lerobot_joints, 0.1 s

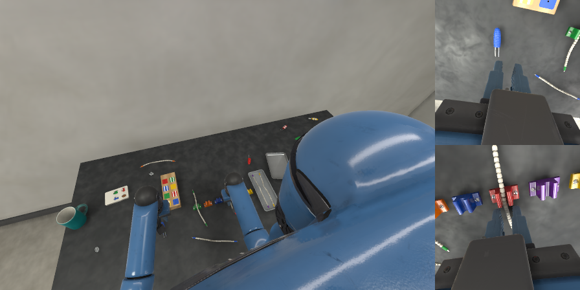R joints 21 -11 97 0 -86 -1, 346 -319 27, 0 -1 -100, -34 -94 0, 17. L joints -32 10 94 0 -104 12, 431 -4 134, 0 0 -100, -34 -94 0, 17. Torso joints 805. Base. Camera 92 -46 927, 51 -38 -77, -59 -81 0
{"right_j1.pos": 21.0, "right_j2.pos": -10.7, "right_j3.pos": 97.4, "right_j4.pos": -0.3, "right_j5.pos": -86.5, "right_j6.pos": -1.0, "right_grip.pos": 18, "left_j1.pos": -32.1, "left_j2.pos": 9.5, "left_j3.pos": 94.2, "left_j4.pos": -0.1, "left_j5.pos": -103.7, "left_j6.pos": 12.4, "left_grip.pos": 18, "t1.pos": 805.4, "forward.pos": 0.0, "left.pos": 0.0, "turn_left.pos": 0.0}

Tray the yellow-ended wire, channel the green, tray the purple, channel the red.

{"right_j1.pos": 21.0, "right_j2.pos": -10.9, "right_j3.pos": 99.2, "right_j4.pos": -0.3, "right_j5.pos": -88.0, "right_j6.pos": -1.0, "right_grip.pos": 18, "left_j1.pos": -32.1, "left_j2.pos": 9.5, "left_j3.pos": 94.2, "left_j4.pos": -0.1, "left_j5.pos": -103.7, "left_j6.pos": 12.4, "left_grip.pos": 18, "t1.pos": 805.5, "forward.pos": 0.1, "left.pos": 0.0, "turn_left.pos": 0.0}
